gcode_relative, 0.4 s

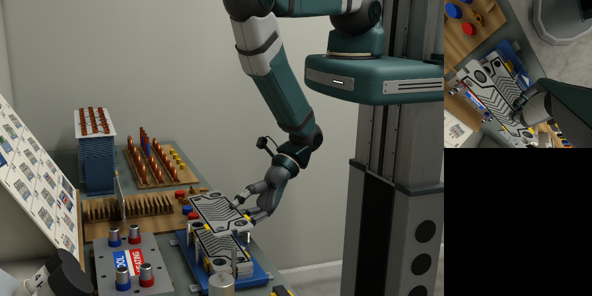R 393 117 113, 95 29 -6, -10 10 -99, 0, tips 14 40 124, 22 53 126, 4 55 125. Base. Camera 717 1021 526, -30 -91 -28, -95 31 0

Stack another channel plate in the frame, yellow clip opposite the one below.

G91 G1 X0.9 Y0.5 Z-10.5 A-0.6 B0.4 C0.0 S0.0
